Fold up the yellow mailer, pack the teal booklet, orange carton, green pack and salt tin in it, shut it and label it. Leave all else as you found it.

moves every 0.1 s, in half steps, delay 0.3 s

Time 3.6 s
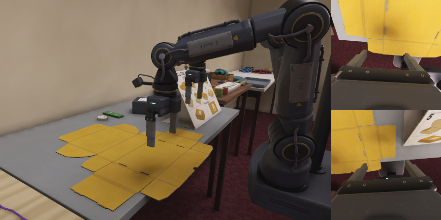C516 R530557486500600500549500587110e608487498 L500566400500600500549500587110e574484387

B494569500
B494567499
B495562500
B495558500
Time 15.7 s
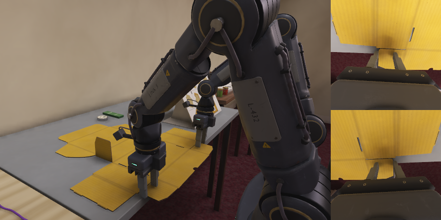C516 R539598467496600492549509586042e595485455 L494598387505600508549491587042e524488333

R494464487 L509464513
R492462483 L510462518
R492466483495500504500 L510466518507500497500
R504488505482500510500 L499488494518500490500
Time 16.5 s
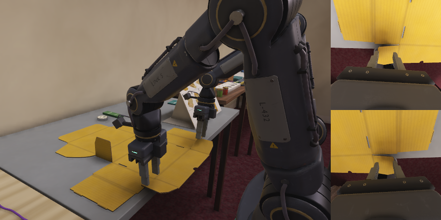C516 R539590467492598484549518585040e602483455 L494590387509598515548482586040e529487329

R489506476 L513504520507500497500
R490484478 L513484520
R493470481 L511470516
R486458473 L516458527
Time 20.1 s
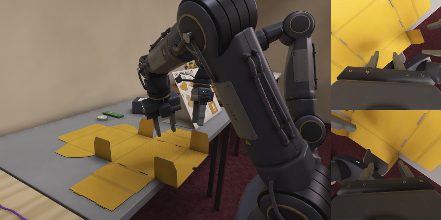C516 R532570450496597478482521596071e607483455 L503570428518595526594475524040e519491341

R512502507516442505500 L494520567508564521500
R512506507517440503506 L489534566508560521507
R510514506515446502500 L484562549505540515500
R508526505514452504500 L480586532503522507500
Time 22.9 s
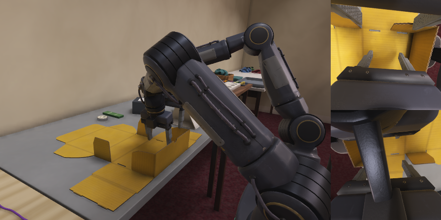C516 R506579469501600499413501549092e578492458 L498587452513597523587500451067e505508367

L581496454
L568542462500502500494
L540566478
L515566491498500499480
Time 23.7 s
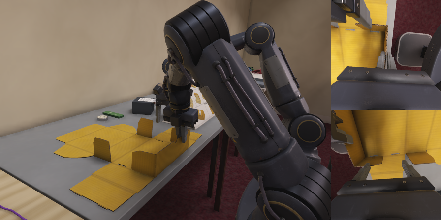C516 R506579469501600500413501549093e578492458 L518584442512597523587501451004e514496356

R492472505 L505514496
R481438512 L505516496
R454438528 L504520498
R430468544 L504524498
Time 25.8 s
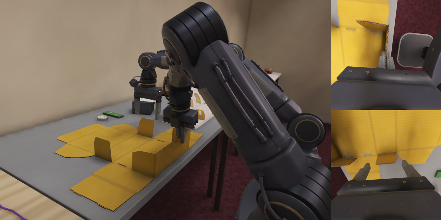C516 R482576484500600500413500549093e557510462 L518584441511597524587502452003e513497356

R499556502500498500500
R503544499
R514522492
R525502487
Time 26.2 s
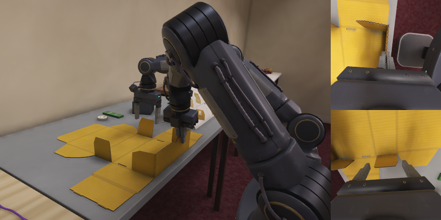C516 R482583484500600500413500549093e556511463 L518584441511597524587502452003e513497356

R528482485
R531470484
R538466481
R544468475498500496485
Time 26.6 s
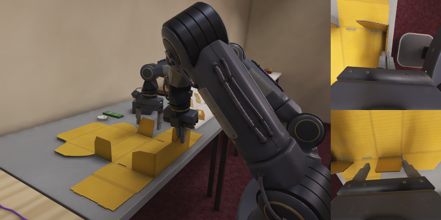C516 R485586483499600501412499548095e558509463 L518584442511597524587501451003e513497356

R544476475e530468486
R543482477498500496472
R545490476
R548498476
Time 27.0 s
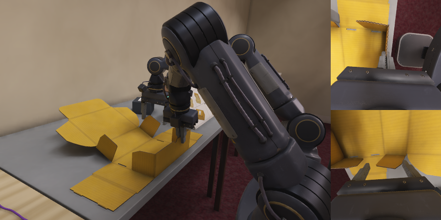C516 R491579479498600501413498548095e565502462 L518584442512596524587501451003e513497356

R552508473
R553514472
R547520473
R537524478
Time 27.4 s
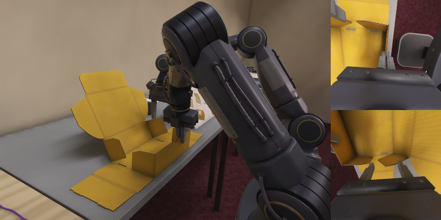C516 R499576474498600501413498548068e573495459 L518584441511596524587502451003e513496356

R524522484
R515520488 L504526498497502498511
R514520485
R512518484 L502524497497502498517
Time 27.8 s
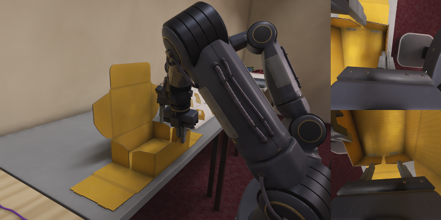C516 R507579470498600501413497549065e580491458 L518584441511596524587502451003e513497356

hold
hold
R508520495499500497500 L502500501501500498500
L499488497
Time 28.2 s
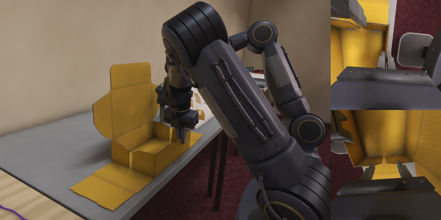C516 R507579468498600500412498548065e580491458 L518586441512597523587501451012e513496356

L492452483500496500500
L481414467497488501497
L459412444494468499500
L442436426490446496500
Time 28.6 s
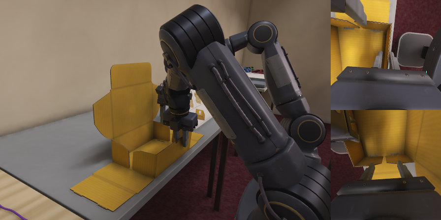C516 R508579468499600500412499548066e580491458 L518586441513597523587500451020e512497357

L435458415489434495494
L435472415486430496493
L434482417486430496500
R507520497 L436486418486430496500
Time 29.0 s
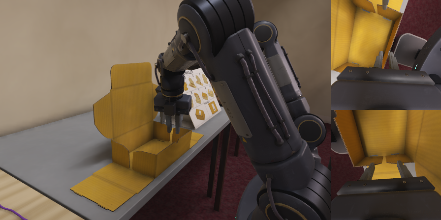C516 R508579468499600500412499548066e580491458 L508570428508597521598497479013e519491344

L434490414486428496500
L433492415486428496497
L427496410486428496500
L427500410488432497495
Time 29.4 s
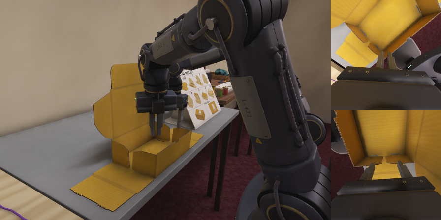C516 R508579468499600500412499548066e580491458 L494566410502599514595494531009e526487335

L422508409487438499500
L420518413489448498500
L419536421494466499500
L421552430496482500500
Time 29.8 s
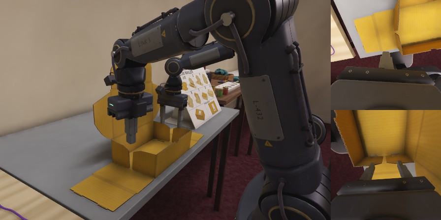C516 R508579468499600500412499548066e580491458 L478565391500600505566497575000e528487331

L435568445
L447580457
L472576478
L491564492
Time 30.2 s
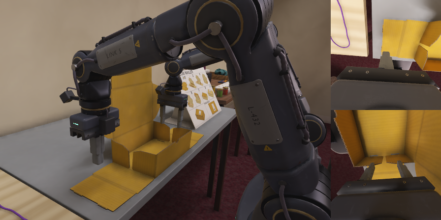C516 R508579468499600500412499548066e580491458 L460574374501600500548500588000e522490332

L500538500
hold
hold
hold
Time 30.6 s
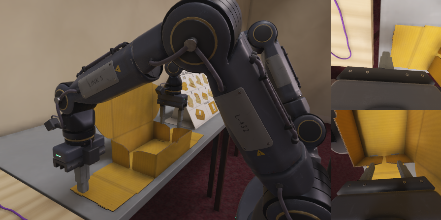C516 R508579468499600500412499548066e580491458 L455590370501600500548500588000e514495333

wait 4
L503498502
hold
hold
hold
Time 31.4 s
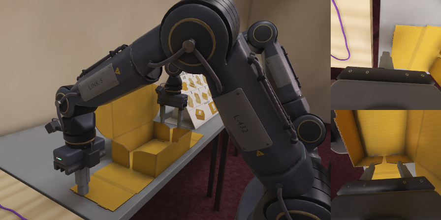C516 R508579468499600500412499548066e580491458 L455590370500600500548500588000e513495333

R507514497
R507508497499500497497
hold
R506512499
R506516499
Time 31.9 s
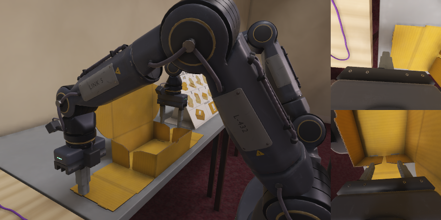C516 R508579468500600500412500548066e580491458 L455590370500600500548500588000e513495333

R503518499
R503518499
hold
L500500500
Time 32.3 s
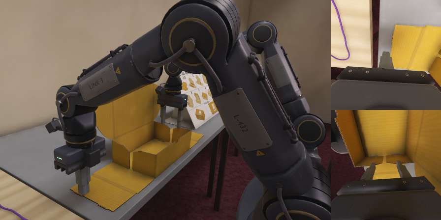C516 R508579468500600500412500548062e580491458 L455590370500600500548500588000e513495333

R506518499
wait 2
L501522503
L499542502500502500500
L501542503
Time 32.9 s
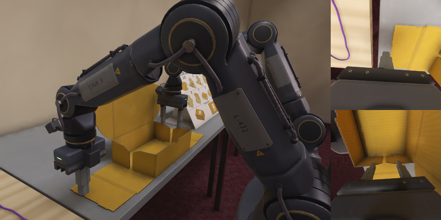C516 R508579468499600500412500548061e580491458 L455590370500600500548500588000e513495333

L504530505
L509516513
L509504515
L509494513502500501500
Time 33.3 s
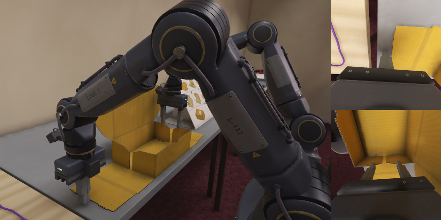C516 R508579468500600500412500548061e580491458 L455597371500600500549500587000e510497335

L506486506506500499500
L505474508513500494500
L505466510518500490500
L509460515525500487500
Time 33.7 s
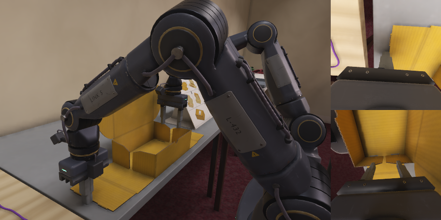C516 R508579468500600500412500548061e580491458 L456598373500600500549500587000e510497336

L514456523528502485500
L520456532532502482500
L524458541535500482500
R504518500 L527470547535500482500
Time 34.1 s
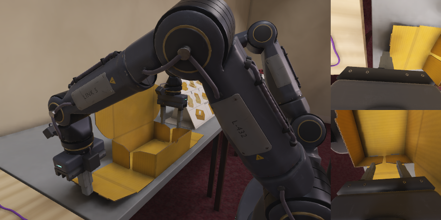C516 R508579468500600500412500548061e580491458 L456591374508599514548484586000e511497331

L531486552533502481500e485520479
L527506547531500481500
L524522541526500485500
L517542529517500492500
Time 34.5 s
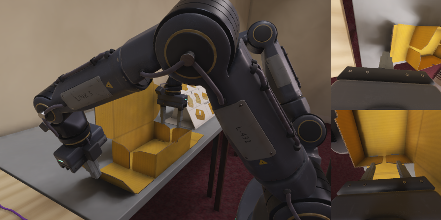C516 R508579468500600500412500548061e580491458 L461584382520591537545458579000e512498326

L512556522
L505546508
L506522506500500500525
L510478514
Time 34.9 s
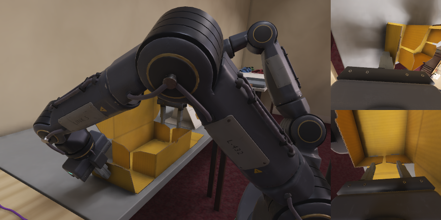C516 R508579468499600500412499548061e580491458 L464590389528582550540443572000e507503323

L516442524500502500540
L525428539500502500540
L530436547500500500540
L521462534500500500540
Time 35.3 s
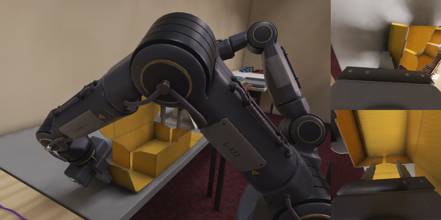C516 R508579468499600500412499548061e580491458 L465591390528582550540443572000e505505324

L512486515500500500540
L507498504500500500540
L505500503500502500540
L505500503500502500531
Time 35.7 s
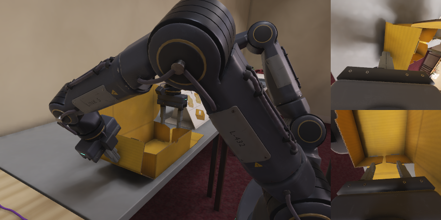C516 R508579468499600500412499548061e580491458 L469580397528582550540443572007e510499326

hold
hold
L505502503503500499500
L514512518522500488500
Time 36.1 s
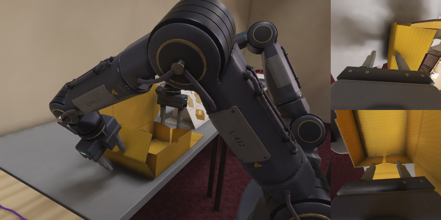C516 R508579468499600500412499548061e580491458 L469580397528582550540442571059e510499326

L521520534540502478500
L524514541529502483497
L527500543507500497500
L528492546486500508500
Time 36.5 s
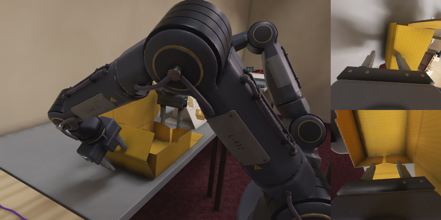C516 R508579468499600500412499548061e580491458 L471581400533574559536432564060e509501324

L526490542474500515500
L524494536463500529481
L521500530455498542500
L518506523449496551500
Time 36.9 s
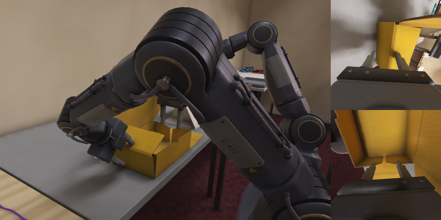C516 R507579468499600500412499548061e580491458 L475580408535570562534429561057e506503325

L518504523454494554496
L512500515472496537500
L502502504487498518500
L500522500482494524500
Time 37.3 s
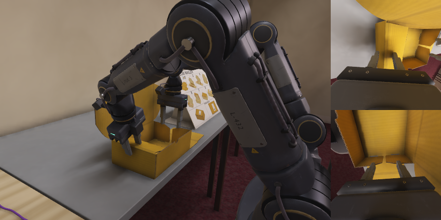C516 R508579468499600500412499548061e580491458 L479580415508593537549464579034e516493335

L498544499473490540500
L500556500481492535500
L499556502491496522500
L500554500
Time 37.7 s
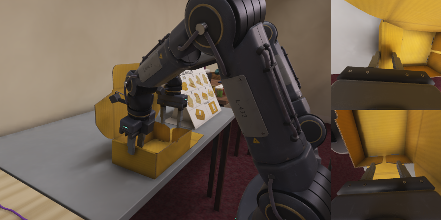C516 R508579468499600500412499548061e580491458 L480583416487597522551487585035e522489342

L499544497498500503485
L498526492
L494510487500500500476
L492498483
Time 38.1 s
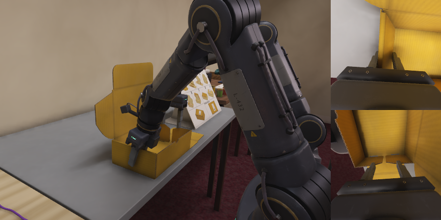C516 R508579468499600500412499548061e580491458 L480594416473595515549500587035e524489352

L491494480500500500472
L490492482
L496492491499500502490
L500492500499500502495
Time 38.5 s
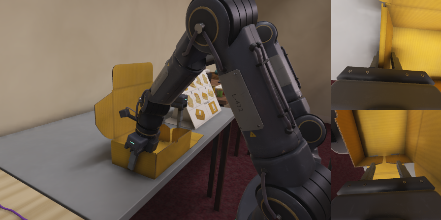C516 R508579468499600500412499548061e580491458 L479595414473595516549499587024e523489352

L500492500502500501495
L500496500502500501495
hold
hold
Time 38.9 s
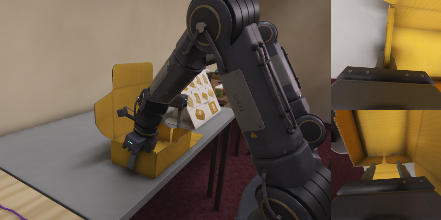C516 R508579468499600500412499548061e580491458 L478595412473595515549500587010e523489351

L500498500
L501510498
L499522497
L499526497
L499532497
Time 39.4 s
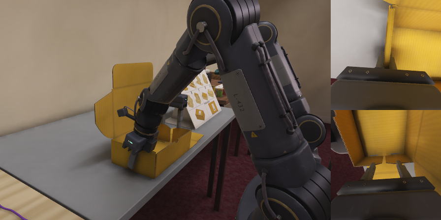C516 R508579468499600500412499548061e580491458 L478595412473595514549501587009e524489351

L499534497
L499534497500500500510
L499534497498500499504
hold
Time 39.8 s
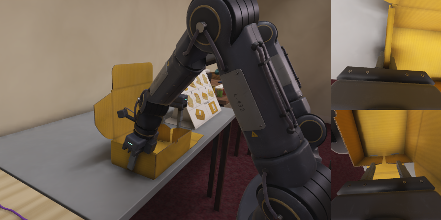C516 R508579468499600500412499548061e580491458 L478595412472595515549500587009e523489352

hold
hold
hold
hold
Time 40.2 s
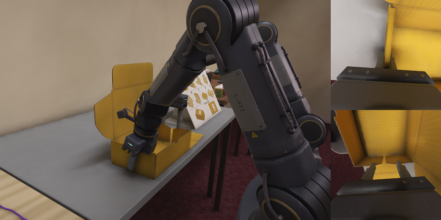C516 R508579468499600500412499548061e580491458 L478596412472595516549500587009e523489352

L497528498
hold
L498522499
L498516499
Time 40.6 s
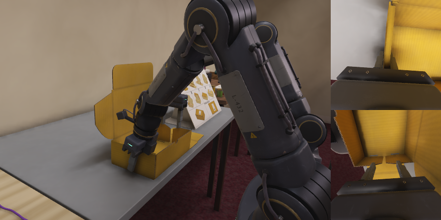C516 R508579468499600500412499548061e580491458 L478597412475596515549499587013e522490352

L497514501
hold
hold
R504510498
R502498497501502498497 L498514499500500504493
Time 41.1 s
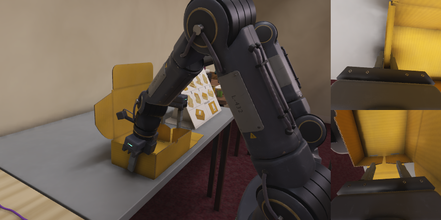C516 R508579468499600500412500548061e580491458 L478596412475596515549499587013e522490352

R506470499501514498500 L498506499
R506442506500530500486 L498498499
R509444513499544502500
R514470516500554500477 L499500494502500501500
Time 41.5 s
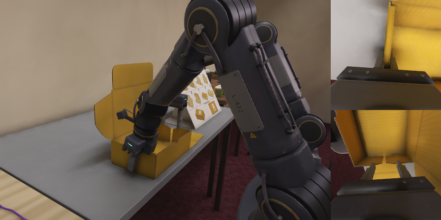C516 R508579468500600500413500549063e580491458 L478596412474595515549500587013e522490352

R514488518500560500500 L486500473
R513494517500564500491 L473500448
R514500516500562500500 L466500437
R514502518500562500490 L465500436
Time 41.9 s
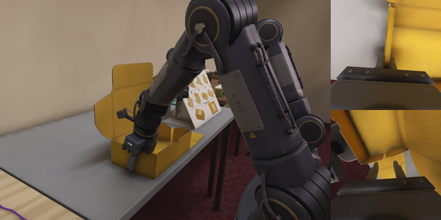C516 R509569470500600500431500572039e584489456 L478596412473595515549500587009e523489351

R513504520500564500500 L468502438
R514508518500564500491 L472500447499500502504
R517512522500564500500 L482500468
R517516525500562500495 L494502487
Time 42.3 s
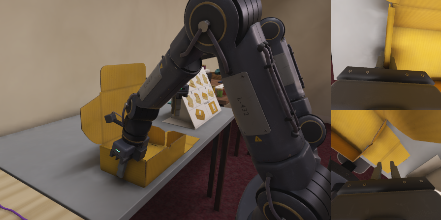C516 R512569474500600500472500596020e585488455 L471596400474595515549500587009e522489343

R520528529500560500500 L501510498
R520540532500552500495 L502518501
R523556535500540500500e482508503 L502518501
R522568537500526500500
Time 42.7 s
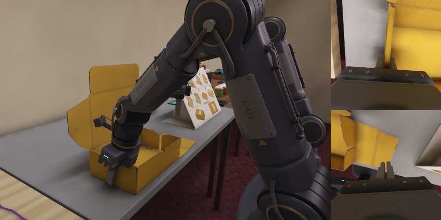C516 R515571479500600500518500598002e585487454 L467596393473595515549500587010e522489339

R519564531500512500500
R515552526
R509528513
hold
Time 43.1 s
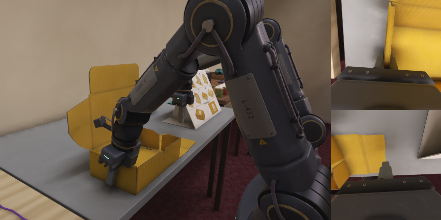C516 R520583486500600500547500588000e582489455 L467596393474595515549500587013e521489340

hold
hold
hold
R500522496
